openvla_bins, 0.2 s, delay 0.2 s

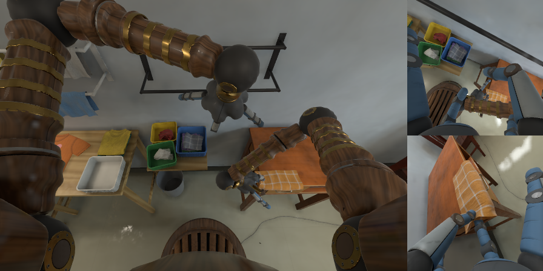R 309 244 873, 77 16 62, -61 47 64, 0, tips 0 -11 183, 137 0 165, 0 8 183, -137 0 164. L 59 -86 572, 0 12 99, 33 -94 12, 60, tips 0 39 179, 145 0 158, 0 -40 179, -146 0 158. Base. Head 0 54. Camera 860, 0 -58 -82

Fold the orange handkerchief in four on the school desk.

130 123 120 128 113 140 0 128 128 128 125 128 130 128 128 128 132 128 131 128 128 128 128 128 128 78 128 128 128 128 128 128 128 128 128 128 128 128 128 128 128 128 128
